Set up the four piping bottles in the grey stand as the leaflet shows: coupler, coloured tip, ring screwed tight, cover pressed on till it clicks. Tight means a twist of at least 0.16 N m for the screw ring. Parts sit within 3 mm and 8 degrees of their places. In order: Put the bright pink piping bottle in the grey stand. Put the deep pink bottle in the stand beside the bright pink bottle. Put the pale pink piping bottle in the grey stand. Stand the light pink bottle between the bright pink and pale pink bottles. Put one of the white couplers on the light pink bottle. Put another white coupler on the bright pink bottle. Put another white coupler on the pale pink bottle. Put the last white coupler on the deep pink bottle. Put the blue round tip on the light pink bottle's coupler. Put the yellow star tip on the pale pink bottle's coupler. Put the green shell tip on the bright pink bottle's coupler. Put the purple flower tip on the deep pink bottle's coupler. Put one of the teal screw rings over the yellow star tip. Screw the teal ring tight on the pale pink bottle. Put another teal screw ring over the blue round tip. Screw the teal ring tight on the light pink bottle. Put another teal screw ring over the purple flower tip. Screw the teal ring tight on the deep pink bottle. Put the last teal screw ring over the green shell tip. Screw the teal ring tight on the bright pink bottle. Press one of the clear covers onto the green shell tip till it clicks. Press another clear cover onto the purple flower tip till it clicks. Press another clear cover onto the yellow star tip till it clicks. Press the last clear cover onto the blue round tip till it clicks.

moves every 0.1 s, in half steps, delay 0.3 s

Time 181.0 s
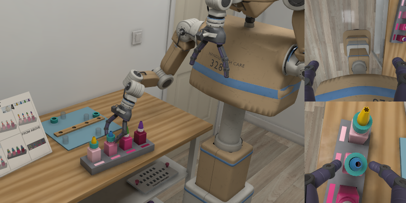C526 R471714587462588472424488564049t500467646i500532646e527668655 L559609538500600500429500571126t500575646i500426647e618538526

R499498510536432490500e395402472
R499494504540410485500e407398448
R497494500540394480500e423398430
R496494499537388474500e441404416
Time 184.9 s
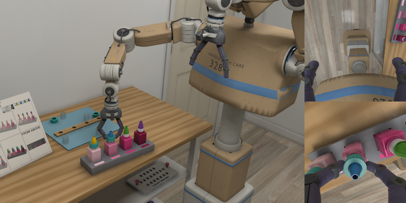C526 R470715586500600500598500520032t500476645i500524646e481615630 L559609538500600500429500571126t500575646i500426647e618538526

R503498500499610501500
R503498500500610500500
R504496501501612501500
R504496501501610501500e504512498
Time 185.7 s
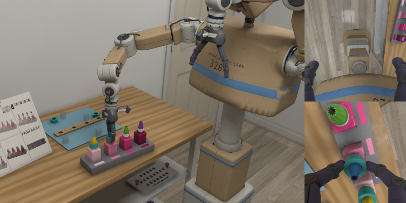C526 R470715586500600500523500403032t500476645i500524646e482622632 L559609538500600500429500571126t500575646i500426647e618538526

R503498500500610500500e500498497
R503498500500608500500e500498494
R504498501501610501500
R504498501501608501500
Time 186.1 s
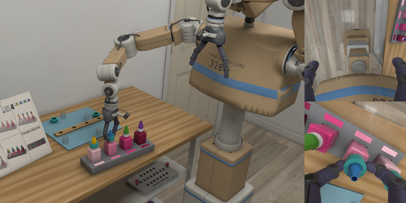C526 R470715586500600500449500414032t500476645i500524646e482623633 L559609538500600500429500571126t500575646i500426647e618538526

R504498501500610500500
R504498501500586500500
R504498501500544500500
hold
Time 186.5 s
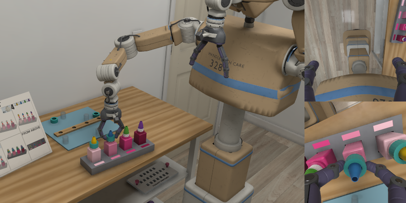C526 R470715586500600500403500475031t500476645i500524646e483624633 L559609538500600500429500571126t500575646i500426647e618538526

hold
R504496501500496500500t500519493i500472489
R504496501500486500500t500507498i500490497
R504498501500446500500t500499500i500501500e497488494
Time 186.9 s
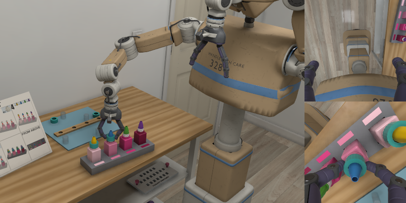C526 R470715586500600500400500504031t500476645i500524646e483626633 L559609538500600500429500571126t500575646i500426647e618538526

R504498501500404500500t500497500i500503500
R504498501500380500500t500495500i500504500
R503496500500376500500t500492500i500507500
R503496500500376500500t500494500
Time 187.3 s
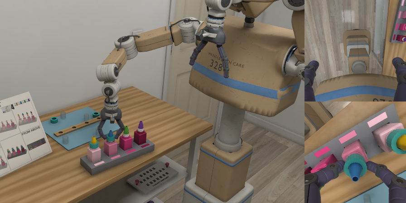C526 R470715586500600500402500478035t500474645i500526646e483625633 L559609538500600500429500571126t500575646i500426647e618538526

R503496500500376500500t500497501
R503496500500376500500e495480490
R504494498499374499500
R503494500499374499500
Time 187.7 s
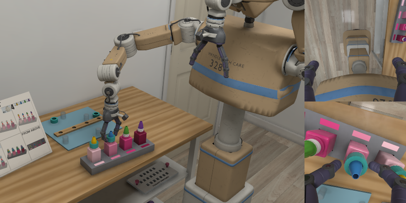C526 R470715586500600500453500412049t500467645i500532646e482622632 L559609538500600500429500571126t500575646i500426647e618538526

R503496500500376500500
R503498500500376500500e498480485
R503496500500376500500
R503496500500378500500
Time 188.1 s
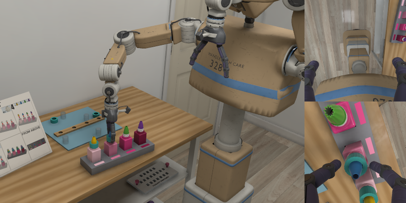C526 R470715586500600500539500408050t500467646i500533646e481618631 L559609538500600500429500571126t500575646i500426647e618538526

R504496501500376500500
R504496501500376500500
R503496500500374500500
R504496501500378500500e499478483
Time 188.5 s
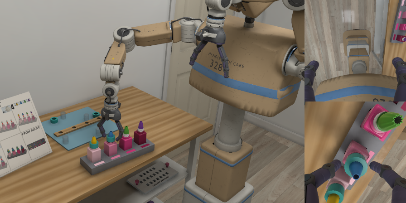C526 R470715586500600500596500471050t500467646i500533646e481615629 L559609538500600500429500571126t500575646i500426647e618538526

R503496500499376501500
R503496500499376499500
R503496500500378500500e501494493
R503496500500374500500e501502496
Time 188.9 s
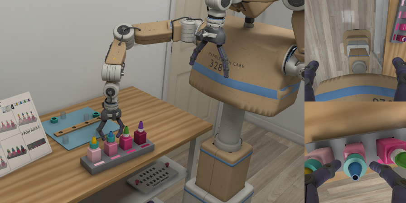C526 R470715586500600500583500556050t500467646i500533646e480611627 L559609538500600500429500571126t500575646i500426647e618538526

R504496501500376500500
R504496501500376500500e501500499
R503496500500376500500e501502499
R503498503500376500500
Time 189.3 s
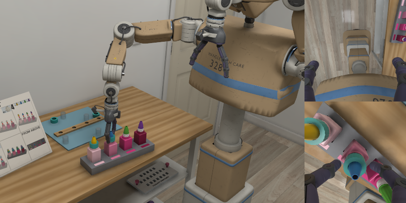C526 R470715586500600500509500600050t500467646i500533646e480609626 L559609538500600500429500571126t500575646i500426647e618538526

R503496500499382499500
R503496500499426499500
R503496500500470500500
hold
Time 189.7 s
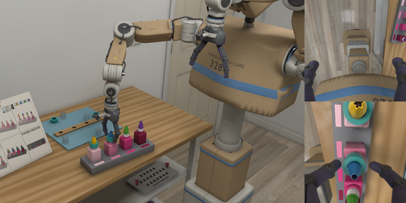C526 R470715586500600500429500571050t500467646i500533646e480608626 L559609538500600500429500571126t500575646i500426647e618538526

hold
Rt500505500i500496501
R504496498
Rt500506500i500496501
Rt500506500i500495500
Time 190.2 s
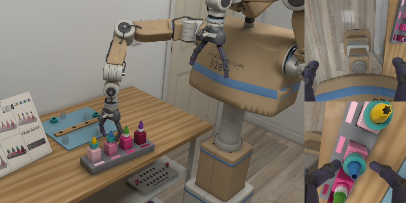C526 R470715586500600500415500553050t500467646i500533646e480606625 L559609538500600500429500571126t500575646i500426647e618538526

Rt500506500i500494500
Rt500501500i500494500
Rt500501500i500499500
Rt500511496i500485495
